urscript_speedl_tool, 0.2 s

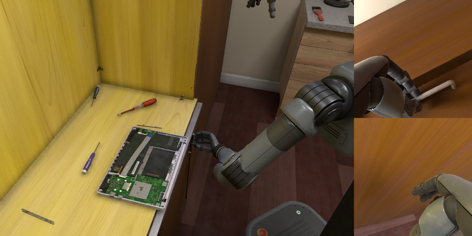R 335 424 1176, 0 100 0, -50 0 87, 96, tips 17 -13 122, 29 106 124, 6 107 125, -18 107 121. L 122 1008 1052, -92 24 32, -33 1 -95, 3, tips 17 -41 123, 25 -60 126, 6 -61 126, -14 -60 122. Camera 1582, 3 63 77, 100 -4 0

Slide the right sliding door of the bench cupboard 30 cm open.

speedl(in_tool([0.007, -0.002, 0.000, 0.00, 0.00, 0.00]), a=5) # right
rq_move(0) # right
set_thumb([0.000, 0.000, 0.000]) # right
set_index([0.000, 0.000, 0.000]) # right
set_middle([0.000, 0.000, 0.000]) # right
set_ring([0.000, 0.000, 0.000]) # right
speedl(in_tool([0.003, 0.209, -0.013, 0.00, 0.00, 0.00]), a=5) # left
rq_move(255) # left
set_thumb([0.003, -0.027, -0.015]) # left
set_index([-0.003, 0.015, -0.005]) # left
set_middle([0.000, 0.006, -0.003]) # left
set_ring([0.000, 0.000, 0.000]) # left
